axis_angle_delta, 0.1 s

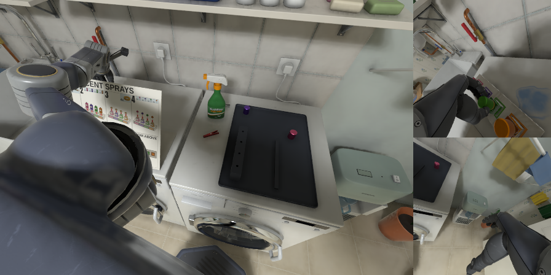R 343 -344 204, 0 0 -100, 100 0 0, 96, tips 15 -12 123, 21 106 124, 4 106 125, -13 107 122, -28 104 102. L 356 826 114, 1 1 -100, -15 -99 -1, 19, tips 14 -29 124, 24 -62 125, 5 -63 124, -11 -43 56, -22 -42 50. Base. Head 39 52. Camera 89 45 624, 48 39 -79, 63 -78 0

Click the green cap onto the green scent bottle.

right position: 0.1 0.1 0.0; rotation: -0.82 0.57 0.09 0.1; thumb: 0.0 0.0 0.0
left position: 0.0 -0.1 -1.2; rotation: -0.91 0.40 -0.10 0.7; gripper: 0.4; thumb: 0.6 -3.4 -1.4; index: -0.4 1.8 -0.7; middle: 0.0 1.8 -0.8; ring: 0.0 0.0 0.0; little: 0.1 0.0 0.1
base: 0.0 0.0 0.0
